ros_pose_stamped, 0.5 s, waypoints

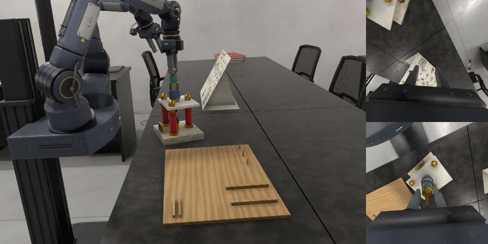R 406 90 276, 0 0 -100, 30 95 0, 33. L 333 319 335, 30 33 -90, -74 67 0, 42. Base. Camera 472 -1220 483, -3 95 -31, 100 1 -6
right_pose: {position: {x: 0.4061, y: 0.0898, z: 0.2762}, orientation: {x: -0.153, y: -0.988, z: 0.001, w: 0.001}}
right_gripper: {position: 0.0331}
left_pose: {position: {x: 0.3333, y: 0.3188, z: 0.3349}, orientation: {x: -0.396, y: 0.889, z: 0.094, w: 0.209}}
left_gripper: {position: 0.0418}
base: {forward: 0.0000, left: 0.0000, turn_left: 0.000}

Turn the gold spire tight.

right_pose: {position: {x: 0.4065, y: 0.0902, z: 0.2767}, orientation: {x: 0.366, y: -0.931, z: 0.002, w: 0.001}}
left_pose: {position: {x: 0.3333, y: 0.3187, z: 0.3349}, orientation: {x: -0.396, y: 0.889, z: 0.092, w: 0.209}}
base: {forward: 0.0001, left: -0.0003, turn_left: 0.000}
